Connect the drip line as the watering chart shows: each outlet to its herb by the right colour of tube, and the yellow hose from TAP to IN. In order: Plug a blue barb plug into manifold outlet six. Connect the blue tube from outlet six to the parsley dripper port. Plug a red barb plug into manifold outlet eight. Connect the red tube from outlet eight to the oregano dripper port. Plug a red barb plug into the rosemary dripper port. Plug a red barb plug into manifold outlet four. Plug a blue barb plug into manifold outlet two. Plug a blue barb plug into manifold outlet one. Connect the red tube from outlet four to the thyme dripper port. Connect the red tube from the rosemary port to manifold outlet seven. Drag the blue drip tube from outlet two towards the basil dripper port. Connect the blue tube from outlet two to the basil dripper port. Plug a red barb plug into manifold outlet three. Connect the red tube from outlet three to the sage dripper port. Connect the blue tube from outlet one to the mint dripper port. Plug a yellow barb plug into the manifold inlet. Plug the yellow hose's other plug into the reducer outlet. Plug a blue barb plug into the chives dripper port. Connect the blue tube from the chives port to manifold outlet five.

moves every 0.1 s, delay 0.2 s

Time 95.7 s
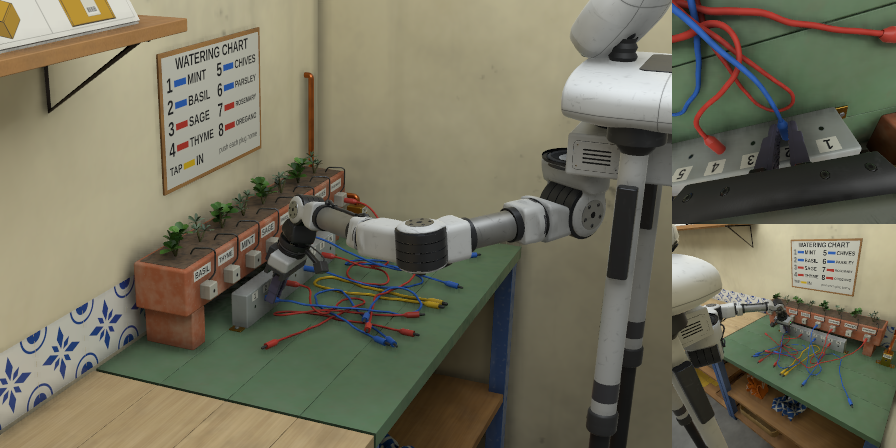C520 R467733766465592516457500410013e539673683

hold
R501500500500500499510
R500500500500500499508
hold
hold
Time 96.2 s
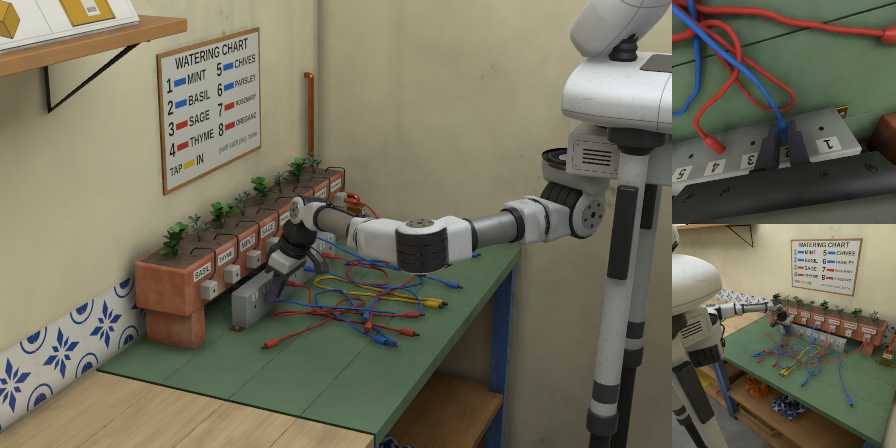C520 R467733766465592516457500410013e539673683

hold
hold
hold
hold
hold
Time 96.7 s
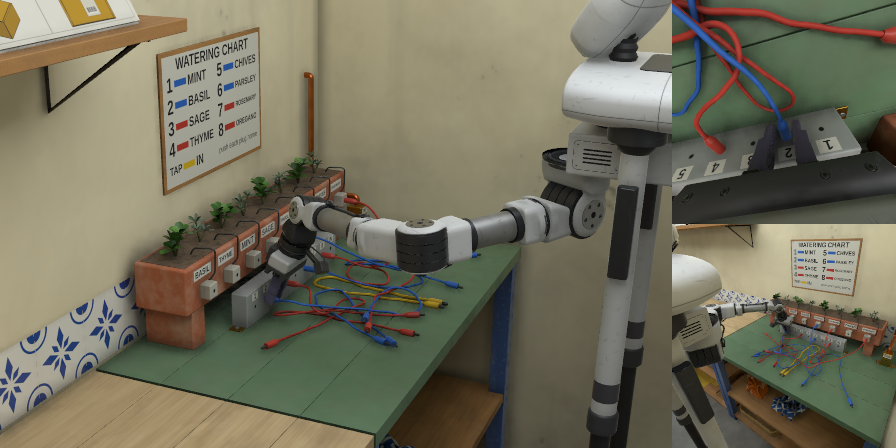C520 R467733765466592516457500410023e539673683

hold
hold
R505490498
R511482495500502500500
R519480491500512500500e512488480
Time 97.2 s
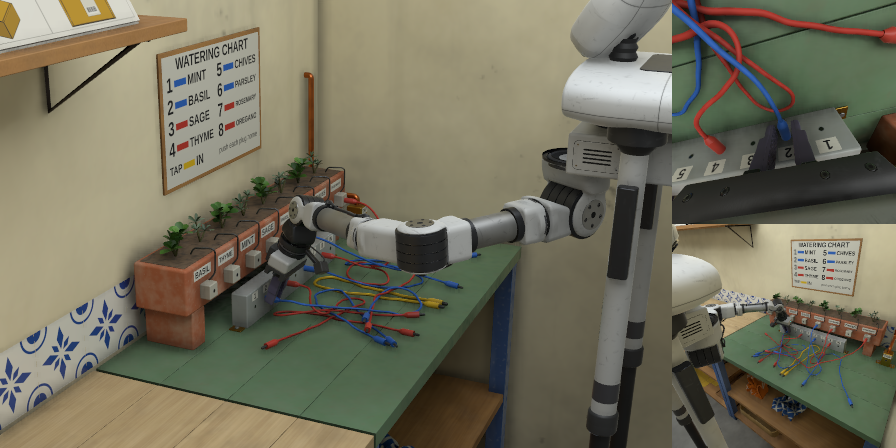C520 R467733765466592516457500410021e539673683

R526485487500524499500e518491473
R528491486500533499500
R526495487500538499500
R523499488500540499500
